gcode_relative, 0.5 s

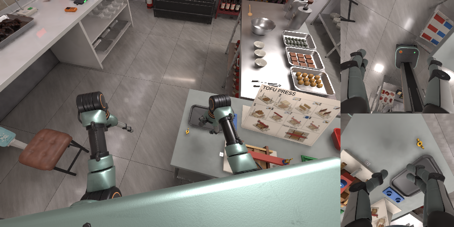R 442 -275 954, 0 0 -100, 89 45 0, 40, tips 0 -29 145, 12 27 147, -12 28 147. L 448 194 1056, 0 0 -100, 0 -100 0, 126, tips 0 75 145, 12 -74 147, -12 -74 147. Base. Camera 121 -12 1689, 52 -9 -85, -17 -99 0

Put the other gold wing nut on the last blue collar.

T1 G91 G1 X45.7 Y64.5 Z-65.5 A-0.1 B-0.2 C29.5 S39.3
T2 G91 G1 X0.1 Y0.3 Z-0.1
